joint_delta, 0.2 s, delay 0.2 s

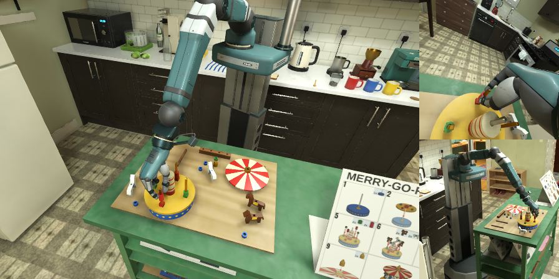R joints -11 70 73 -2 20, 742 159 1015, 1 21 -98, 100 -8 0, 8, tips 16 30 124, 15 61 126, 6 45 62. Torso joints 913. Base. Camera 1016 508 1543, -67 -44 -60, -58 81 5

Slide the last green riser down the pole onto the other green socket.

R490377631517499504t499498500i500505499m500499508
